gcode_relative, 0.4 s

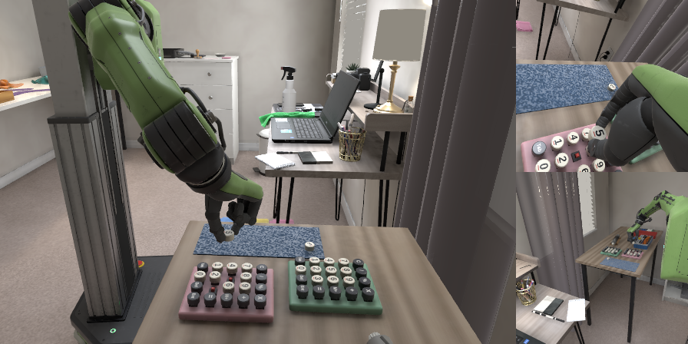R 327 -621 122, -9 11 -99, 76 65 0, 7, tips 15 31 124, 16 61 125, 7 45 63, -10 43 56. Base. Camera 336 -1141 434, 7 93 -37, 100 -7 1

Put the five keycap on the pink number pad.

G91 G1 X0.4 Y0.5 Z-43.4 A0.0 B0.0 C0.0 S0.4
